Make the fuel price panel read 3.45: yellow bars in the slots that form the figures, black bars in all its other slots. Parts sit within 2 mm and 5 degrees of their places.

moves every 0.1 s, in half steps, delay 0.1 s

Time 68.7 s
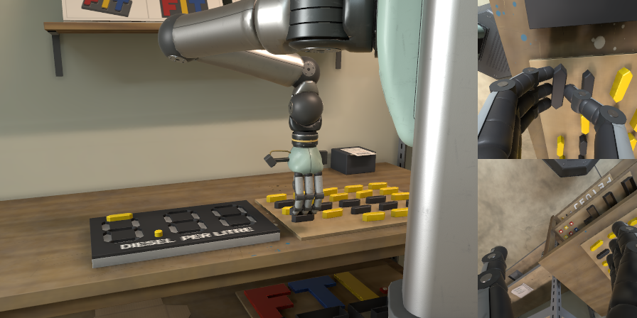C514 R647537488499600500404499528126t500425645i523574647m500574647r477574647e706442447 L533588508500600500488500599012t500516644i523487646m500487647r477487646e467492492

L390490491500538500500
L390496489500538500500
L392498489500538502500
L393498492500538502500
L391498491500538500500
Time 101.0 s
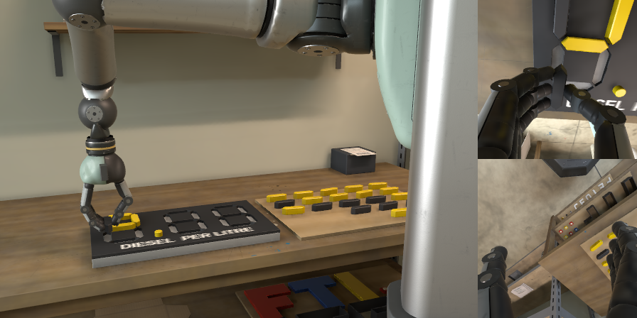C514 R647537488500600500404499528126t500425645i523574647m500574647r477574647e706443447 L428587484501600501594499533012t500516644i523487647m500486646r477486646e447479422

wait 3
L503498497
hold
L503498497
hold
hold
L494506509500496500500
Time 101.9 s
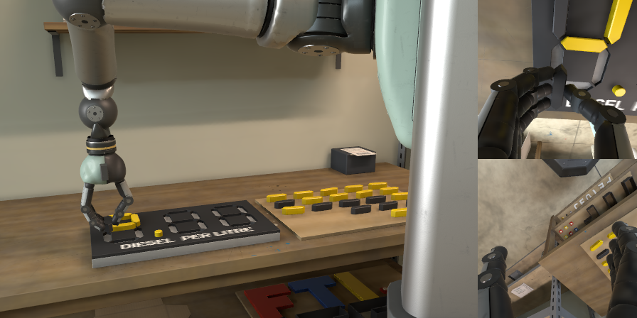C514 R647537488500600500404499528126t500425645i523574647m500574647r477574647e706443447 L428587484501600501594499534012t500516644i523487647m500486646r477486646e447479422

L488514518500494500500
L490520516500496500500
L494520509
L498516502
L500512498
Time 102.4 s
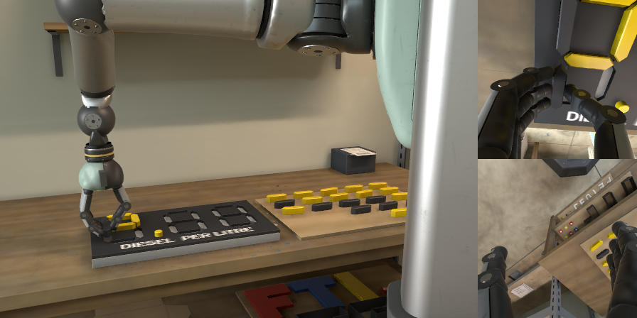C514 R646537488500600500404500528126t500425645i523574647m500574647r477574647e706443447 L426592487501600500593499536012t500516644i523487647m500486646r477486646e446481428

L502510498
L502508498
L500504500
L500502500
hold
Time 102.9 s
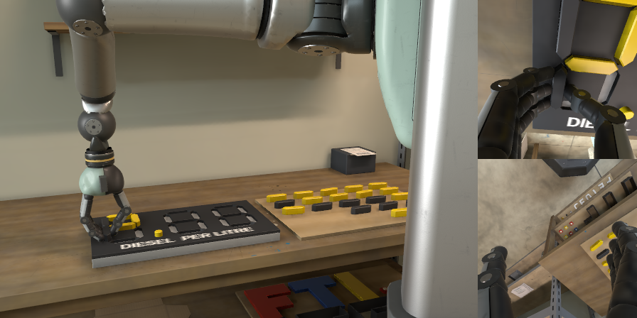C514 R647537488500600500404499528126t500425645i523574647m500574647r477574647e706443447 L426594488500600500593499536012t500516644i523488646m500486646r477486646e446481429

hold
Lt500496499i500503499m500502500r500503499
L503500497t500499500i500501500m500501500r500501500
Lt500501500i500499500m500499500r500499500
Li500499500r500499500
L501500496t500501500i500498500m500498500r500498500
Lt500501500
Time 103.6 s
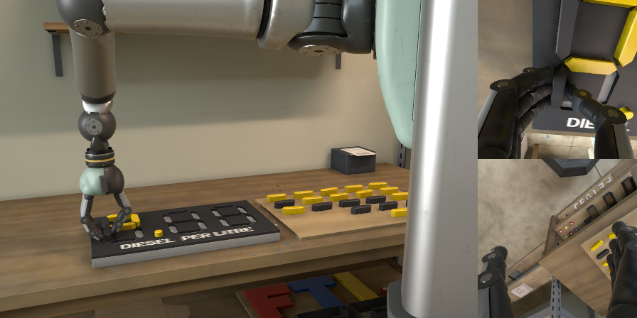C514 R647537488500600500404500528126t500425645i523574647m500574647r477574647e706443447 L426594488501600501593499536015t500517645i523487646m500485646r477485647e446481429

Lt500506500i500494500m500495500r500494500
L501496496t500511500i500487500m500491500r500489500
L505478497500496500500t500516500i500483500m500488500r500484500
L510460502500490500500t500511500i500488500m500491500r500490500e501498486
L528462510500480500500t500505500i500495500r500496500
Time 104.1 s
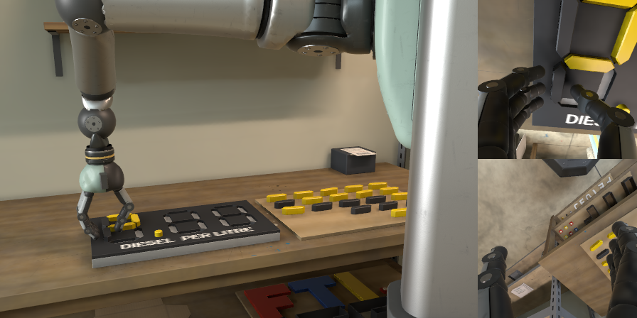C514 R646536488500600500404500528126t500425645i523574647m500574647r477574647e706442447 L428589488501600501591499541040t500531645i523471646m500473646r477471647e446481427

L553476521500472500500t500500501r500501500
L577486531500468502500t500499500i500501500
L592490538500468502500
L599494542500468500500e497518534
L599498542500466500500e497520544
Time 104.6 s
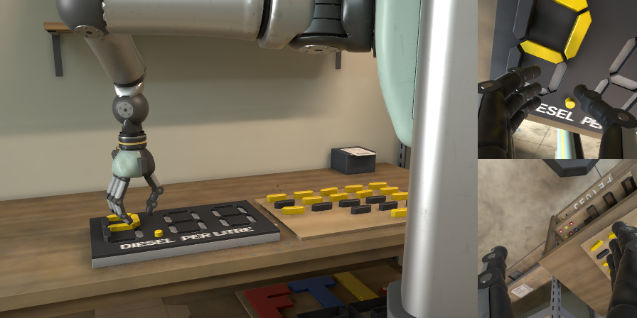C514 R647537488500600500404500528126t500425645i523574647m500574647r477574647e706442447 L450587498500600501575500566040t500530645i523472646m500472646r477472647e446483431

L599498542500466500500e497518553
L600498540500466500500
L601498542500466500500
L601498542500466498500
L598498539500466498500
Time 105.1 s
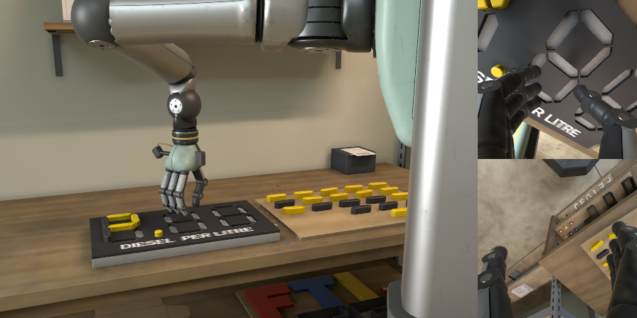C514 R647537488500600500404500528126t500425645i523574647m500574647r477574647e706442447 L474587509500600500553500585040t500530645i523472646m500472646r477472647e447486448

L600498540500466500500
L599498542500466500500
L599498542500468500500
L599498542500468500500
L600498540500466500500
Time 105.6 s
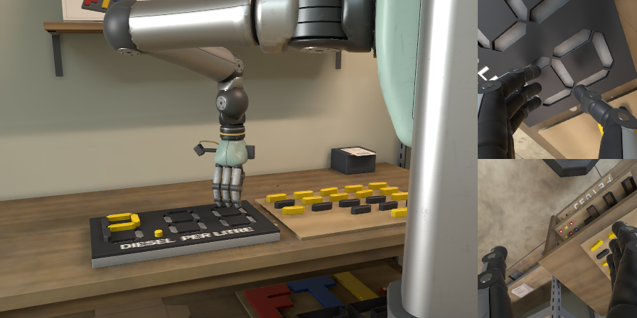C514 R647537488500600500404500528126t500425645i523574647m500574647r477574647e706442447 L502587521500600500525500597040t500530645i523472646m500472646r477472647e454489473

L600498540502466500500e553506595
L599498542502466500500e560502593
L599504542500466500500
L594514539500466500500
L577520531500470500500
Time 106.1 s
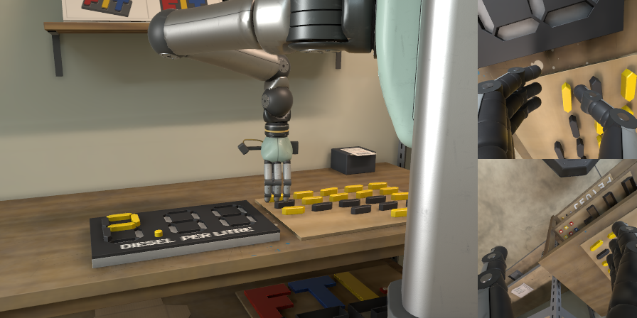C514 R647537488500600500404500528126t500425645i523574647m500574647r477574647e706442447 L528588532500600500493500600040t500530645i523472646m500472646r477472647e471492497

L553522520500474500500
L527514508502484498500
hold
hold
L500498498
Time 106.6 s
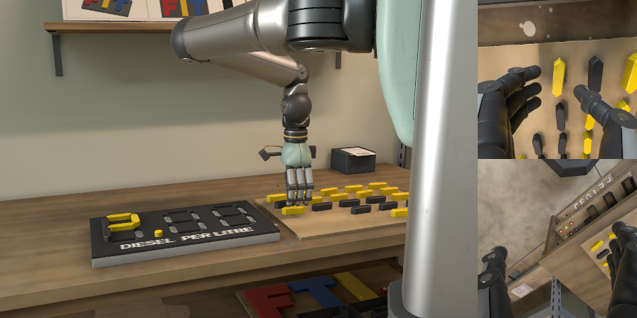C514 R647537487500600500404499528126t500425645i523574647m500574647r477574647e706442447 L535592535500600500480500598040t500530645i523472646m500472646r477472647e476494502

L502502498t500498500i500502500m500501500r500502500
L502516498t500495500i500505500m500505500r500505500
L500528498t500491500i500508500m500508500r500508500
L500528498t500489500i500510500m500511500r500511500
L500522498t500488500i500512500m500512500r500512500
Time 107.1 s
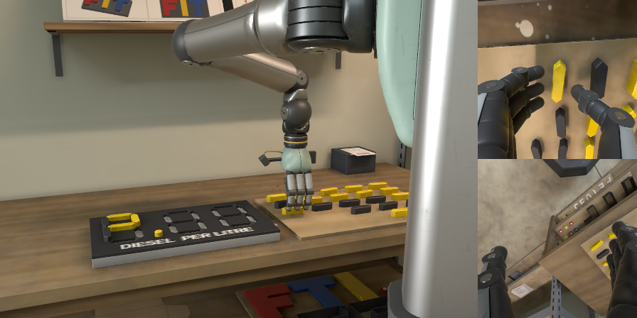C514 R647537488500600500404499528126t500425645i523574647m500574647r477574647e706442447 L535597536500600500481500598027t500523645i523478647m500479646r477479647e477496503

L500512498t500493500i500505500m500505500r500505500
Lt500496498r500502499
Lt500499500i500501500m500501500r500501500
Li500505500m500505500r500505500
Lt500501501r500504500
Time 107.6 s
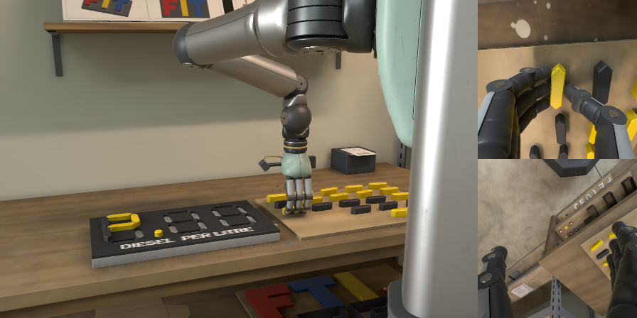C514 R647537488500600500404499528126t500425645i523574647m500574647r477574647e706442447 L535599536500600500481500598014t500517645i523485647m500485647r477485647e478497503

L500494498t500499500i500501500m500500499r500500499
L498476498500496500500t500494498i500500499m500500499r500500499
L495456495500490500500t500490496i500501499m500501499r500501499
L480450490500480500500t500489496i500503498m500503499r500503499
L463460480500470502500i500505498m500505498r500505498
